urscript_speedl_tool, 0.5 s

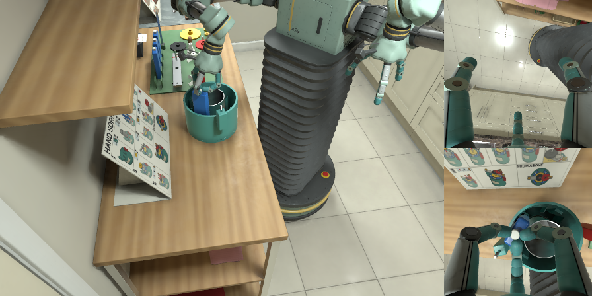R -91 688 867, -30 94 -16, 34 26 90, 11, tips 0 -19 137, 12 5 130, -7 2 127. L 432 581 759, 0 100 0, -74 0 67, 142, tips 0 82 147, 71 -41 147, -71 -41 147. Base. Camera 1780, -2 75 66, 100 3 0

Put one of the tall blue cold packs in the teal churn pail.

speedl(in_tool([-0.005, 0.005, 0.023, 0.00, 0.00, 0.00]), a=5) # right
rq_move(255) # right
set_thumb([0.000, 0.000, 0.000]) # right
set_index([0.000, 0.000, -0.002]) # right
set_middle([0.000, 0.000, 0.002]) # right
speedl(in_tool([0.000, 0.000, 0.000, 0.00, 0.00, 0.00]), a=5) # left
rq_move(0) # left
set_thumb([0.000, 0.000, 0.000]) # left
set_index([0.000, 0.000, 0.000]) # left
set_middle([0.000, 0.000, 0.000]) # left
set_base([0.000, 0.000, 0.000])
